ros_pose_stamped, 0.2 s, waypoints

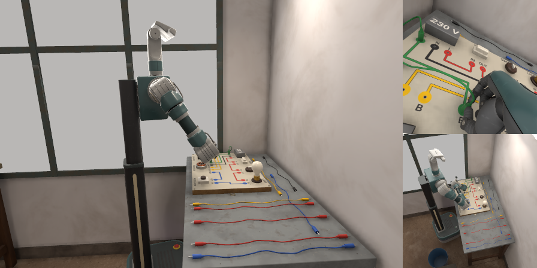R 364 67 850, 7 13 -99, 92 -39 1, 2, tips 18 34 106, 19 57 108, 6 45 62, -10 43 56, -22 42 51. Base. Camera -75 -1246 1323, 27 94 -22, 96 -28 -2
pose: {position: {x: 0.3640, y: 0.0670, z: 0.8496}, orientation: {x: -0.832, y: -0.549, z: -0.064, w: 0.037}}
gripper: {position: 0.0016}
thumb: {thumb_x: 0.0180, thumb_y: 0.0343, thumb_z: 0.1062}
index: {index_x: 0.0185, index_y: 0.0565, index_z: 0.1076}
middle: {middle_x: 0.0064, middle_y: 0.0453, middle_z: 0.0624}
ring: {ring_x: -0.0102, ring_y: 0.0433, ring_z: 0.0557}
little: {little_x: -0.0221, little_y: 0.0419, little_z: 0.0506}
base: {forward: 0.0000, left: 0.0000, turn_left: 0.000}

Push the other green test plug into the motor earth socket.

pose: {position: {x: 0.3630, y: 0.0632, z: 0.8358}, orientation: {x: -0.830, y: -0.553, z: -0.056, w: 0.039}}
gripper: {position: 0.0000}
thumb: {thumb_x: 0.0215, thumb_y: 0.0591, thumb_z: 0.0899}
index: {index_x: 0.0245, index_y: 0.0333, index_z: 0.0904}
middle: {middle_x: 0.0064, middle_y: 0.0445, middle_z: 0.0630}
ring: {ring_x: -0.0103, ring_y: 0.0435, ring_z: 0.0555}
little: {little_x: -0.0217, little_y: 0.0419, little_z: 0.0505}
base: {forward: 0.0000, left: 0.0001, turn_left: 0.000}
